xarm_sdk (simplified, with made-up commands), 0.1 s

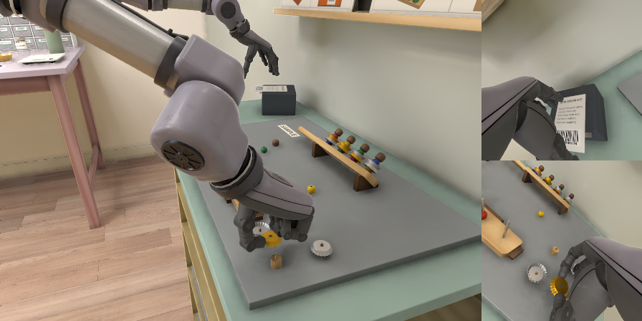R 295 -649 37, 0 -1 -100, 100 -1 0, 12, tips 15 26 108, 22 62 110, 5 44 66, -12 41 58, -27 38 53. L 622 -26 130, 0 0 -100, -100 0 0, 96, tips 15 12 123, 26 -105 124, 5 -106 125, -16 -106 122, -40 -102 103. Base. Camera 97 -961 351, 39 81 -45, 90 -44 -2
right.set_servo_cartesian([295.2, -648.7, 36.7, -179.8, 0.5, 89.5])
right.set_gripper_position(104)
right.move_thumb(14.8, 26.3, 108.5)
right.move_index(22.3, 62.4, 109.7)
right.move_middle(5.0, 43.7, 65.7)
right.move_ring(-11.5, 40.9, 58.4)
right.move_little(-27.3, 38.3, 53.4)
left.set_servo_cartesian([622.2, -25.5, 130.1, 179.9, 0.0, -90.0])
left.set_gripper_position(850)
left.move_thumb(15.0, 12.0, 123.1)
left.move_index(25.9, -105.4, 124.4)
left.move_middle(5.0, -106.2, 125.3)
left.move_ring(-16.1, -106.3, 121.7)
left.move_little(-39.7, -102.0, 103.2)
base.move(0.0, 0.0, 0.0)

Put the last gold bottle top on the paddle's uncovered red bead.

right.set_servo_cartesian([305.1, -600.7, 53.0, -180.0, 0.5, 93.3])
right.set_gripper_position(0)
right.move_thumb(15.8, 30.6, 107.2)
right.move_index(22.3, 57.6, 107.8)
right.move_middle(5.0, 43.6, 64.7)
right.move_ring(-11.4, 40.8, 58.3)
right.move_little(-27.3, 39.1, 52.3)
left.set_servo_cartesian([622.5, -25.4, 130.3, 180.0, 0.0, -90.0])
base.move(0.1, 0.1, 0.0)
